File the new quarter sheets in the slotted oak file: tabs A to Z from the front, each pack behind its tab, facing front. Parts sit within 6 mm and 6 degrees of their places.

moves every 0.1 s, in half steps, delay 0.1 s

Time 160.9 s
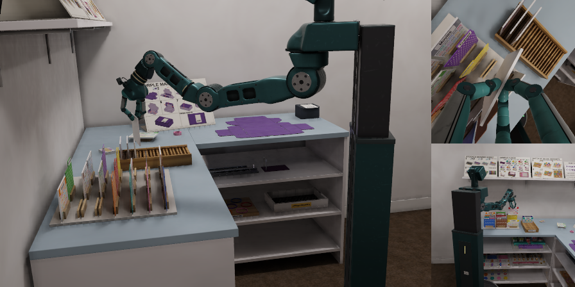C515 R421589693490594533595500531000t500488652i505503651m494503650e494566649

B500500417
B500500418
B500500420
B500500422
B500500425
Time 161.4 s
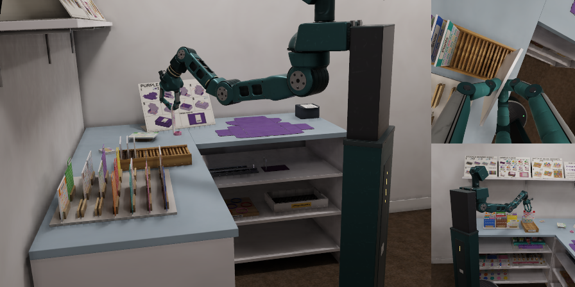C515 R455589740500594534600500500000t500488652i505503651m494503650e511566677

B500500430
B500500436
B500500441
B500500446
R498498499 B500500452
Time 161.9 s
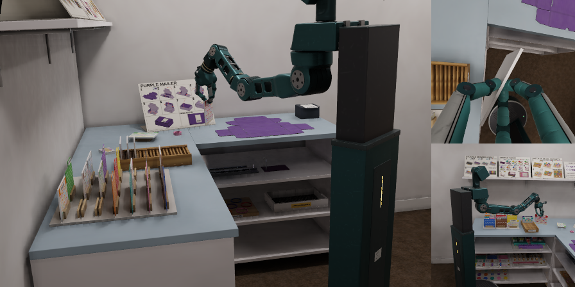C515 R492589769509594533597500475000t500488652i505503651m494503650e531566694

B500500460
R496500498 B500500468
R497500496 B500500475
B500500483
R496498498 B500500491
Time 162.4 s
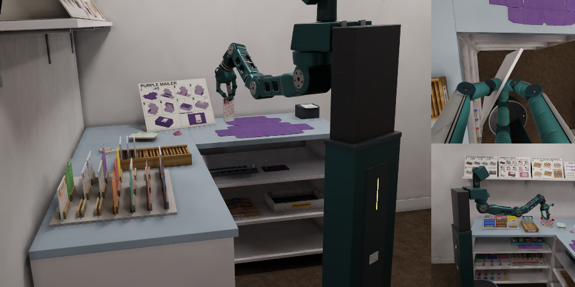C515 R513589780513594532593500463000t500488652i505503651m494503650e544566702

B504500498
R498500499 B516500500
B532500501
B545500500
B551500500
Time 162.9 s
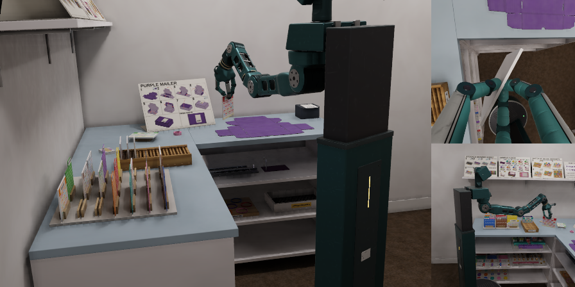C515 R509587787513594532593500462000t500488652i505503651m494503650e541566708

B550500500
B543500500
B530500500
B514500501
B503500506
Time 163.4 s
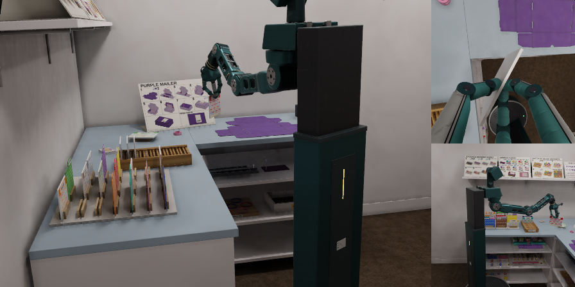C515 R495589806514594531593499462000t500488652i505503651m494503650e526566727

B499500518
R500496496 B499500533
R494500499500498500500 B499500546
B500500557
R496500498 B500500565
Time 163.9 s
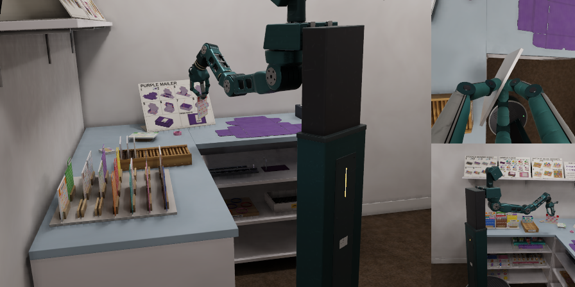C515 R477589796509594533596500473000t500488652i505503651m494503650e518566723

B500500571
B500500573
B500500573
B500500571
B500500565
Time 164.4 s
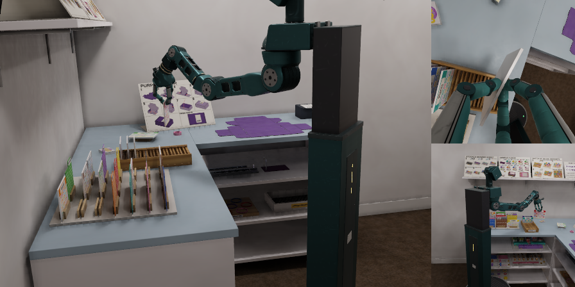C515 R436589765500594534600500500000t500488652i505503651m494503650e496566706

B500500557
B500500546
B500500534
R501500503 B500500520
R503500504
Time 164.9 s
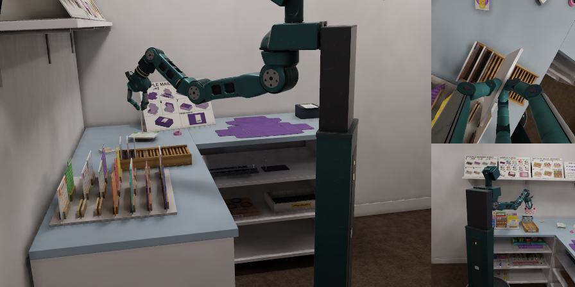C515 R415588739494594534598500518000t500488652i505503651m494503650e483566690

R504498505
R503500504
hold
hold
R496530498499500502500
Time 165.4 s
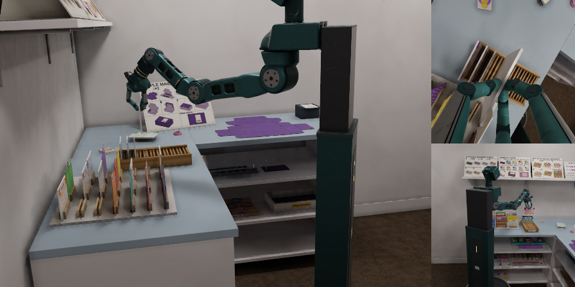C515 R415589739494594534598500519000t500488652i505503651m494503650e483566689

R496560498500500504500
R498580499
R500582500
R500580500
R500572500
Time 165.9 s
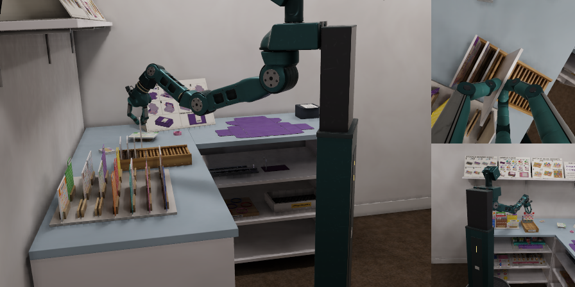C515 R414606739492594533598502518000t500488652i505503651m494503650e485577688

R500554500
R501536498
R500528500
R500530500
R500528500
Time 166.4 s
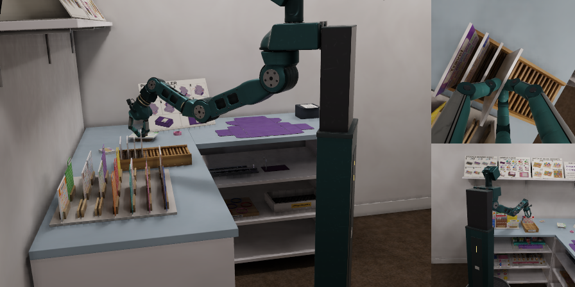C515 R414619739492594534598502518000t500488652i505503651m494503650e487584686

R501526498
R500516500
hold
R500498500
hold
hold
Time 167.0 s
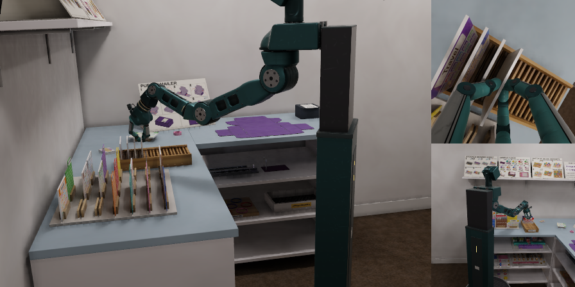C515 R414623739492594534598502519000t500488652i505503651m494503650e488586685

hold
R500502500t500514492i484490488m515491489
Rt500500501i499500500m501500500
R500504500t500499500i501500500m499500500
R500504500t500499500i501501500m499501500
Rt500499499i501501499m499501499
R500496500t500498499i502501499m498501499
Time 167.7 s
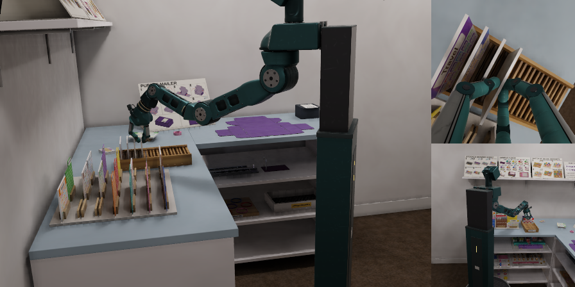C515 R414624739492594534598502518005t500485653i507504652m493504651e488586685

R500470500t500492499i511506500m490505500
R497438496t500487499i516509500m486508501
R486420484t500491500i512507501m488507502
R470420466501502503500t500497501
R448444445499504506500
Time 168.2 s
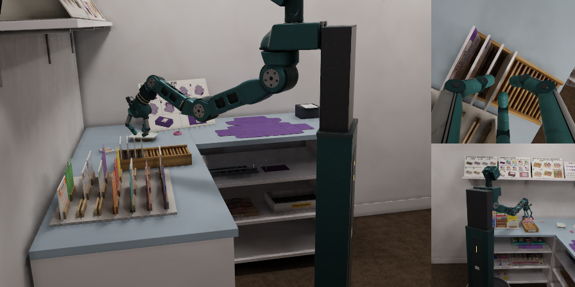C515 R413613737492594534598502519031t500473652i520512652m481511651e486582686

R435472427498504508500
R430486418500504509500t500501500
R432492414499504511500
R434494411498502512500
R437498410498500512500
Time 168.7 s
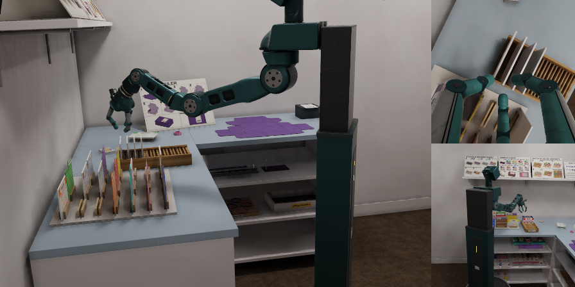C515 R396604718486593533598510515034t500475653i522512652m478513652e478576675

R442502408500500513500
R445506408500500513500
R447510404498500512500
R452510407496498512500
R462510419497498510500
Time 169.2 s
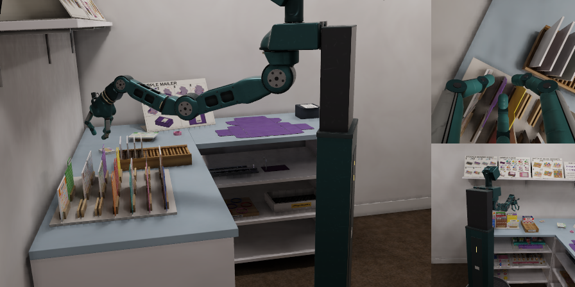C515 R380605693475592532597521514034t500475653i522512652m478513652e472576661

R470508437498498508500
R483504464499498506500
hold
R502500501
hold
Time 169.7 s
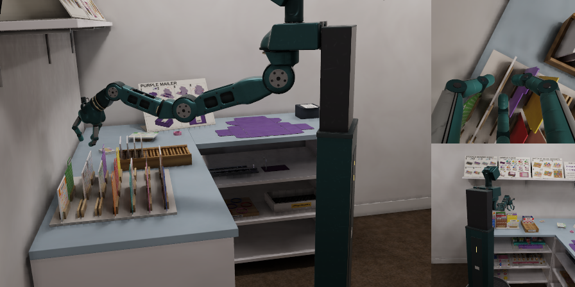C515 R373607679469590530595527515034t500475653i522512652m478513652e471576654

R502506501t500503500i498499500m502499500
R503538499t500505500i496498500m504498500
R503570499t500505500
R500576500t500505500i496498500m504498500
R497562501t500505500i496498500m504498500
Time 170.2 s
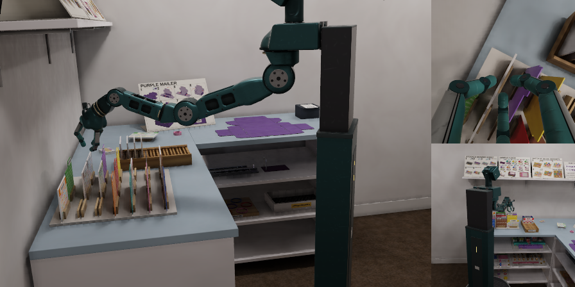C515 R374615679470590530595527515027t500479653i519511652m481511652e472580654

R498542499t500505500i496498500m504498500
R498526499t500505500i496498500m504498500
R498514499t500505500i496498500m504498500
Rt500505500i496498500m504498500
R499502502t500500499i496498500m504498500
